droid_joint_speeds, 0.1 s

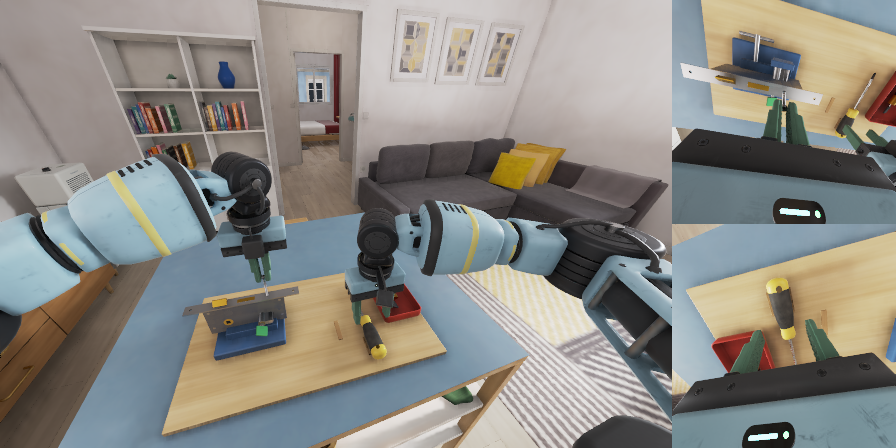R joints 114 43 -91 105 91 -90 65, 484 -201 85, -5 -1 -100, 5 100 -1, 58. L joints 123 7 -87 67 -85 96 -123, 571 13 184, 1 0 -100, -6 -100 -1, 8. Torso joints 416. Base. Camera 195 -27 507, 82 -26 -51, -30 -95 0

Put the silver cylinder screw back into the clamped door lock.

[0.00, 0.00, 0.00, 0.00, 0.00, 0.00, 0.00, 0.47, -0.03, 0.02, -0.01, 0.04, -0.02, -0.03, 0.02, 1.00, 0.000, 0.000, 0.000, 0.00]
